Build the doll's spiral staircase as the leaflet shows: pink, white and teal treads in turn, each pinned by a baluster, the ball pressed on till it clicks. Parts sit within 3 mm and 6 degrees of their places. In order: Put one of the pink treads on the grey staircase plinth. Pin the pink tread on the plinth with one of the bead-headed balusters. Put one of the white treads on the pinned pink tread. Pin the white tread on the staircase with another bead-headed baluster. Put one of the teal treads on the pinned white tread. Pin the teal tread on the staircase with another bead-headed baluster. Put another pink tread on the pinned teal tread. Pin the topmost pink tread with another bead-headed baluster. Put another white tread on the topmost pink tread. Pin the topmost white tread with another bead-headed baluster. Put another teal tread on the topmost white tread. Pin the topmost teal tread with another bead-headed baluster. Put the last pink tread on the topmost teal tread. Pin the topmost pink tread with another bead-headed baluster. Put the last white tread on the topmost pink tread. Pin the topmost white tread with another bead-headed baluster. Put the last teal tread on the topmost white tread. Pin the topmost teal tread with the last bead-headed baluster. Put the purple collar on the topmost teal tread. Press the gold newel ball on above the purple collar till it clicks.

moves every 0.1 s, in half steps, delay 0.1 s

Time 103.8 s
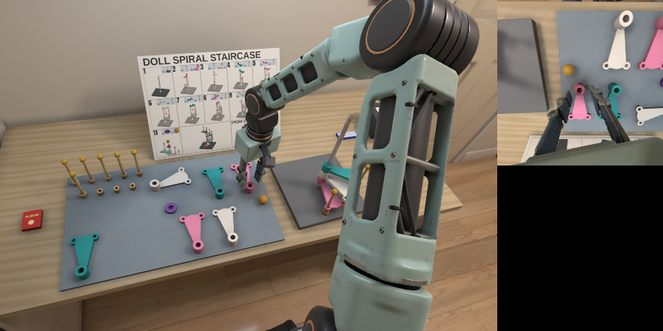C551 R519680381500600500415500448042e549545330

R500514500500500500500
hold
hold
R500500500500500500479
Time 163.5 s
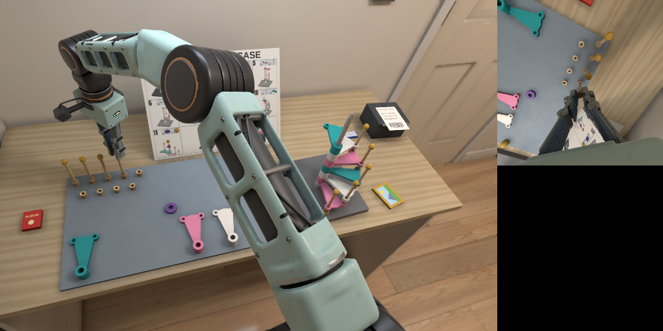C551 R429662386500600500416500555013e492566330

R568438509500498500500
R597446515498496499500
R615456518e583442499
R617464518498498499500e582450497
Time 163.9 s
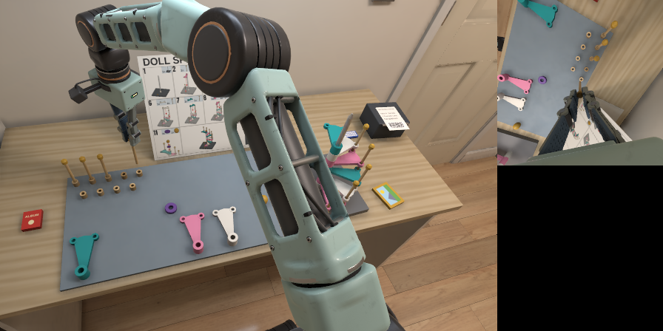C551 R444649388499600501416499554013e503552329

R617468518e577454491
R616468516499496498500e571460488
R618468516
R619468519
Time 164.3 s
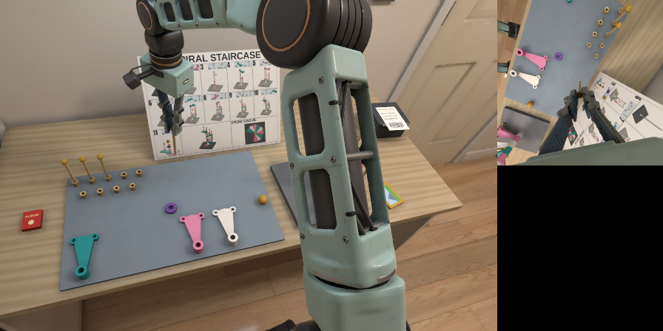C551 R470641391499600501414499552013e521541327

R619468519498498499500
R617468518498496499500
R615470518
R617468518501498498500e556484484
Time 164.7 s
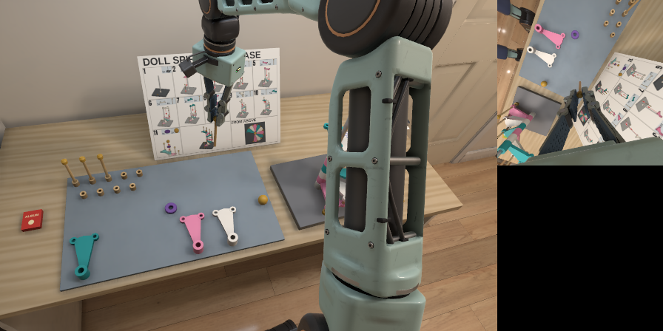C551 R496634395499600500413499550013e535535322

R618468516501496498500e556488484
R620468517
R617470518500498500500
R617470520500498500500
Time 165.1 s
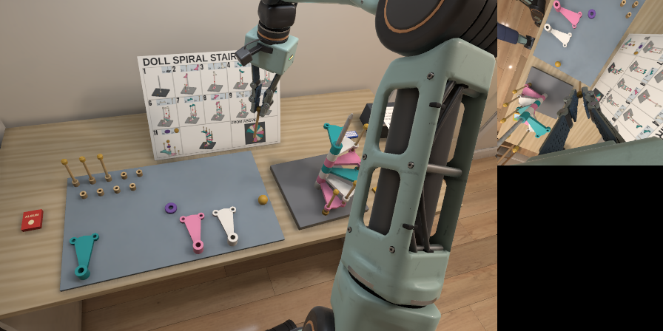C551 R522627398500600500412500548013e547532318

R617468518499498498500
R617470518501496498500
R617470518e545516501
R618470516500498500500e546522506
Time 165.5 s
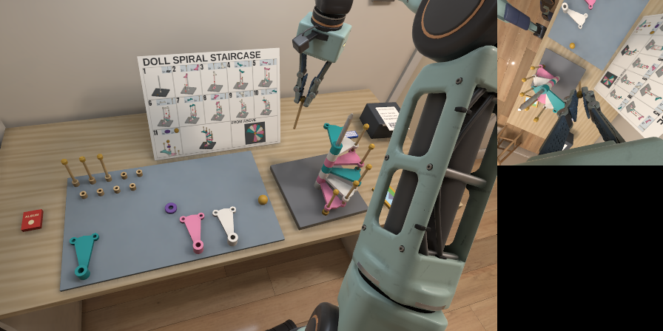C551 R548620402500600500411500546013e556532317

R613474517499498498500e541526511
R603480517501498498500
R579492513501498498500
R554502508
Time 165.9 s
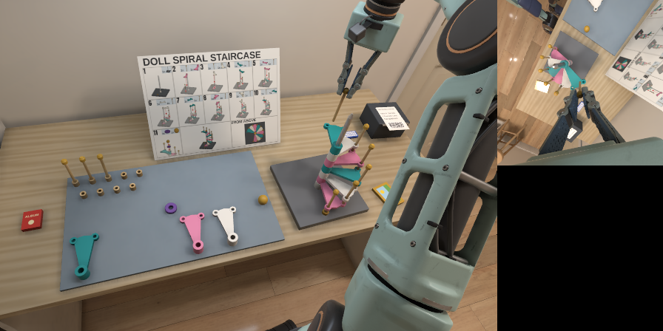C551 R573614406499600500411500545013e566538319

R528510505
R508512502
R500508500
hold
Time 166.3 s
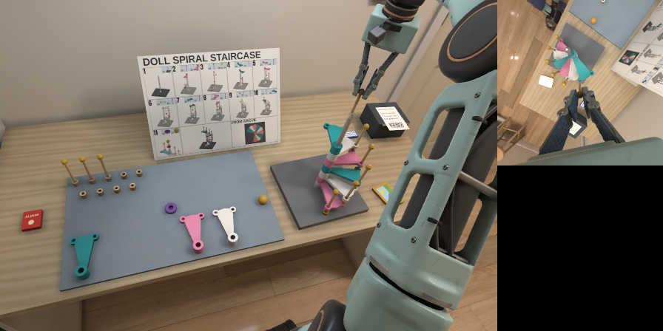C551 R581615407500600500410500544013e568541320

R498500499
hold
hold
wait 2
R498510499
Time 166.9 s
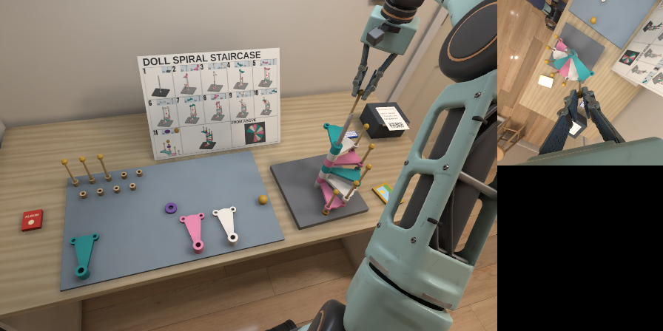C551 R581615407500600500410500544013e568541320

R499520498
R499522498
R500520500
R500520500
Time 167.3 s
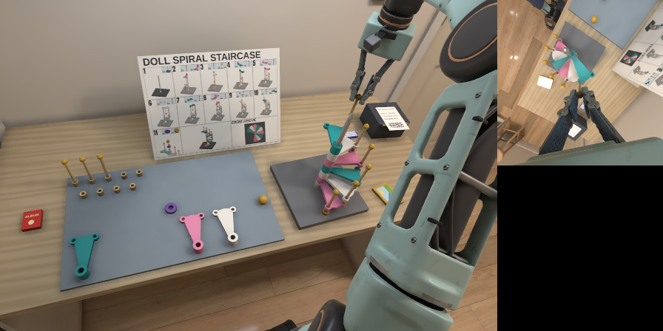C551 R581619406500600500410500544013e568541320

R500520500
R500522500
R501524498
R502522501
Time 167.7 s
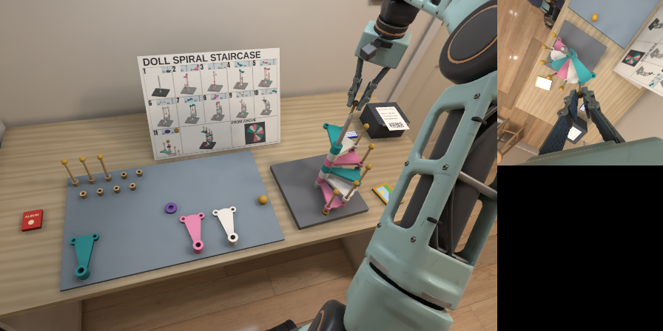C551 R581624406500600500410500544013e569542321

R502520501
R500516500
R500512500
R500506500
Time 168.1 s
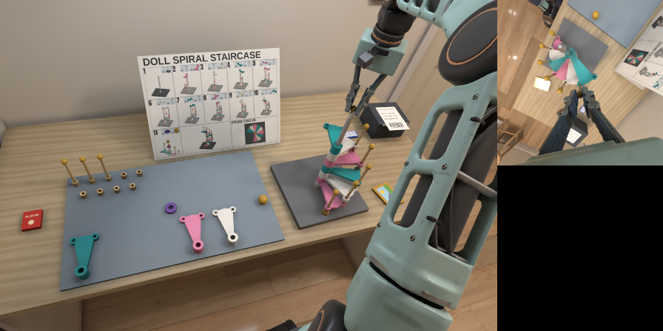C551 R581628406500600500410500544013e569543321

hold
hold
hold
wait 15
R500500500500500500515
